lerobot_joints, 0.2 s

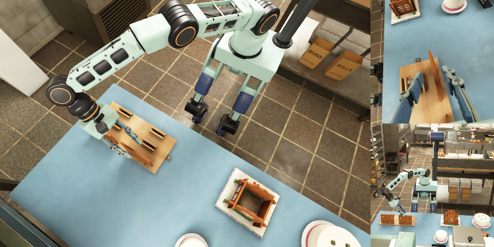R joints 29 69 -5 38 36 92 57, 638 -185 142, 4 59 -81, 100 -6 0, 48. Torso joints 305. Base. Camera 729 47 819, -36 -14 -92, -48 88 5
{"j1.pos": 28.6, "j2.pos": 68.8, "j3.pos": -5.3, "j4.pos": 38.4, "j5.pos": 36.2, "j6.pos": 91.7, "j7.pos": 57.2, "grip.pos": 35, "t1.pos": 305.2, "forward.pos": 0.0, "left.pos": 0.0, "turn_left.pos": 0.0}

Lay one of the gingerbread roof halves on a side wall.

{"j1.pos": 27.8, "j2.pos": 69.1, "j3.pos": -5.1, "j4.pos": 39.5, "j5.pos": 36.3, "j6.pos": 90.1, "j7.pos": 57.1, "grip.pos": 18, "t1.pos": 305.1, "forward.pos": 0.0, "left.pos": -0.1, "turn_left.pos": 0.0}
